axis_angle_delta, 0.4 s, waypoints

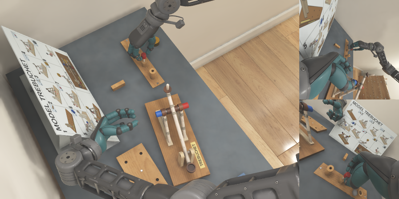R 606 -116 74, 0 0 -100, 61 79 0, 20, tips 16 32 123, 23 67 125, 6 67 124, -10 40 65. L 525 165 164, -77 -64 -1, -56 66 50, 30, tips 15 -24 124, 24 -69 125, 7 -70 125, -10 -40 66. Base. Camera 288 535 1108, 20 -42 -89, -93 -36 -4

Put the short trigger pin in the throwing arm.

right position: 0.0 0.0 -0.1; rotation: -0.03 -1.00 0.01 0.1; gripper: 2.7; thumb: -0.1 -0.6 0.2; index: 0.1 0.2 0.1; middle: 0.0 0.2 0.1; ring: 0.0 0.1 0.0
left position: 0.0 0.0 0.0; gripper: 3.1; thumb: 0.0 0.0 0.0; index: -0.1 -0.1 0.0; middle: 0.0 -0.1 0.0; ring: 0.0 0.0 0.0
base: 0.0 0.0 0.0
